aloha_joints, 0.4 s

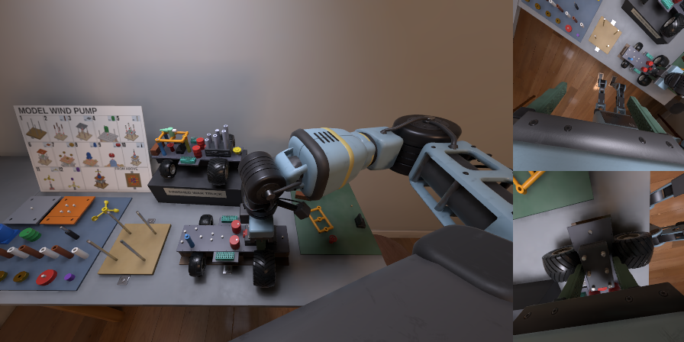R joints 109 34 -93 122 -98 88 18, 388 -111 94, -2 0 -100, -94 33 1, 51. L joints 158 46 -84 105 -50 115 -110, 367 225 464, 0 0 -100, 0 -100 0, 110. Torso joints 407. Base. Head -20 45. Camera 190 -28 535, 67 -24 -71, -34 -94 0
[2.753, 0.806, -1.460, 1.835, -0.873, 2.000, -1.925, 1.00, 1.910, 0.601, -1.622, 2.134, -1.708, 1.529, 0.307, 0.46, 0.407, 0.000, 0.000, 0.000, -0.348, 0.785]

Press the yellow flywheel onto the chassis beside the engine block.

[2.752, 0.806, -1.461, 1.837, -0.873, 1.999, -1.924, 1.00, 1.943, 0.606, -1.589, 2.143, -1.657, 1.560, 0.307, 0.46, 0.407, 0.000, 0.000, 0.000, -0.348, 0.784]
